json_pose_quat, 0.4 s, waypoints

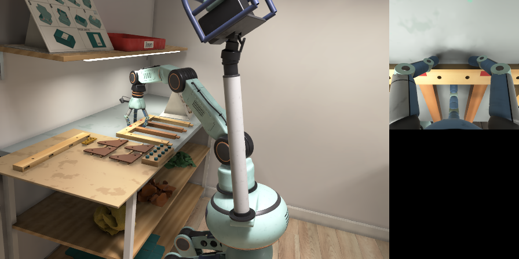R 550 -312 15, 0 0 -100, -49 -87 0, 69, tips 0 -42 146, 35 19 146, -40 22 147. Base. Camera -146 1157 534, 23 -92 -31, -95 -28 12
{"arm": {"position": [0.550, -0.312, 0.015], "rotation": [0.000, -0.968, 0.251, 0.001], "gripper": 0.069, "thumb": [0.000, -0.042, 0.146], "index": [0.035, 0.019, 0.146], "middle": [-0.040, 0.022, 0.147]}, "base": [0.000, 0.000, 0.000]}

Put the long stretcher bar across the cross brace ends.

{"arm": {"position": [0.550, -0.312, 0.020], "rotation": [0.000, -0.966, 0.258, 0.000], "gripper": 0.068, "index": [0.036, 0.020, 0.146], "middle": [-0.037, 0.021, 0.147]}}
